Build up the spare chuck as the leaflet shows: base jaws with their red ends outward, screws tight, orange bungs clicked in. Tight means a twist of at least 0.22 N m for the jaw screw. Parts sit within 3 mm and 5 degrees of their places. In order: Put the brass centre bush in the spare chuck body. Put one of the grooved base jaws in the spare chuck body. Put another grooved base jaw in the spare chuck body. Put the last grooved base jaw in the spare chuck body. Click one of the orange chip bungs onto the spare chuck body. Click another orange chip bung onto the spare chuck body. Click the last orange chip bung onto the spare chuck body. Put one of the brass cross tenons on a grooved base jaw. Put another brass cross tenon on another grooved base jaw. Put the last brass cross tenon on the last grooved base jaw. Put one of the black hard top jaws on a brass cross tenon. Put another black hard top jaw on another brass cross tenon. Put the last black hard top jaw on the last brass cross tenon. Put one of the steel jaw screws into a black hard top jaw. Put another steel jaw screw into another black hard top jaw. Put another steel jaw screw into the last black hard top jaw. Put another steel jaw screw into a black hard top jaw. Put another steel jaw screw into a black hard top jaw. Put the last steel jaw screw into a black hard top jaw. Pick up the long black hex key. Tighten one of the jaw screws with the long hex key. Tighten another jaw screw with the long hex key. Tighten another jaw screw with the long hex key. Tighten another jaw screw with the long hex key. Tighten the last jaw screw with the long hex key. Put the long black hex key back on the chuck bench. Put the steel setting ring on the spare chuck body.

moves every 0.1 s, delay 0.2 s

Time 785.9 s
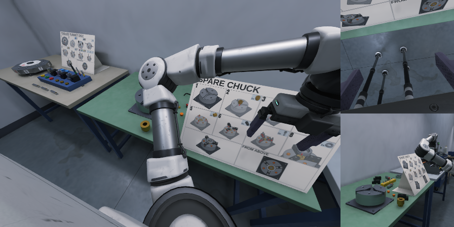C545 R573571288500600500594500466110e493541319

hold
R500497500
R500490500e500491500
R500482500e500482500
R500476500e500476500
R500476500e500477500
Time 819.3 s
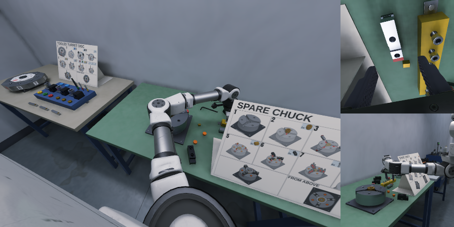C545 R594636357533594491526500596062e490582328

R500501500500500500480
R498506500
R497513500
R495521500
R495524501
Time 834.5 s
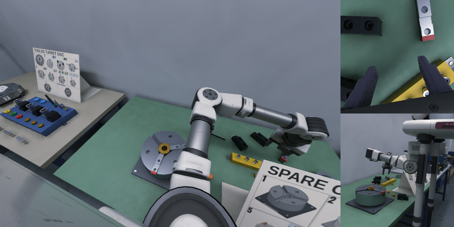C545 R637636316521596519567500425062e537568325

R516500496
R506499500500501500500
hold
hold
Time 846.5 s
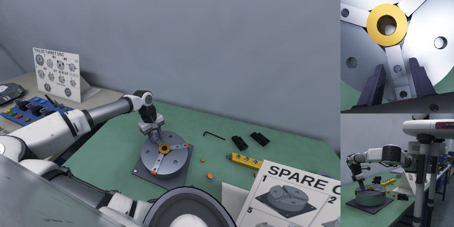C545 R485628324519596478423500436037e425555262

hold
R500494500
R502487500
R510479500501500501500
R523476501501501501525e505495511
R540479503502502502500e509497524
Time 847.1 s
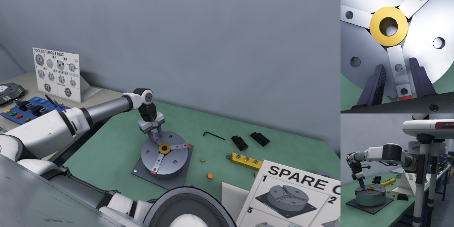C545 R486625324518596478423500436037e425554262

R554487505503503502500e512508539
R562494506503503502500e519506548
R565499506503503502500e527499552
R565504506503503502500
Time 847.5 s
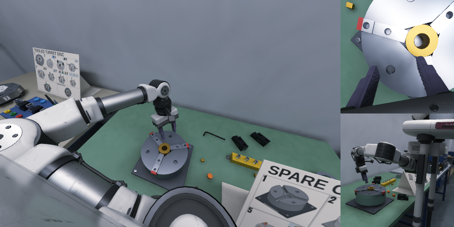C545 R503617326515597481421500439062e429552271

R565509507504503502500
R563515508504503502500e541510553
R560521508504503502500e542519551
R551532507504504502500e542519544
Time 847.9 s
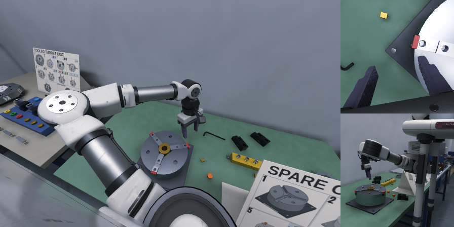C545 R530620329510598485418500442062e442551293

R541538506505504503500e538513534
R525535504505503502500
R512527502504502501500
R502515501
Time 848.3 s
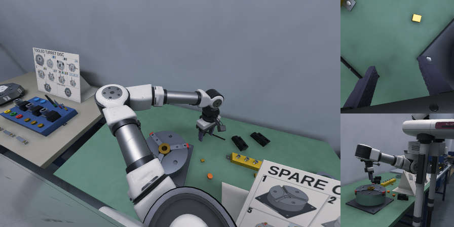C545 R550633331506599490415499447062e459557312

R500506500
hold
hold
B496499500
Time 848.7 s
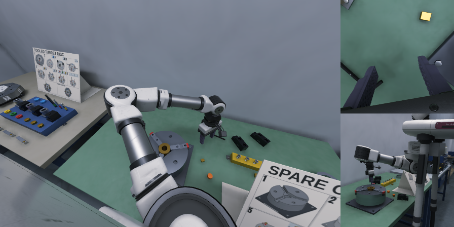C545 R552638331505600492415500448062e462560315

B486495500
B471491500
B457486500
B447483500
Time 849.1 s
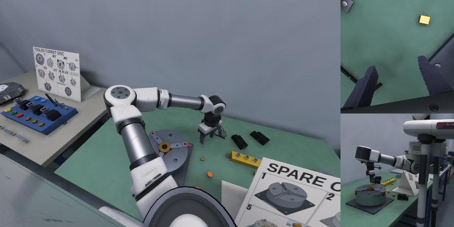C545 R552638331505600492415500448062e462560315

B443481500
B444482500
B450484500
B461487500
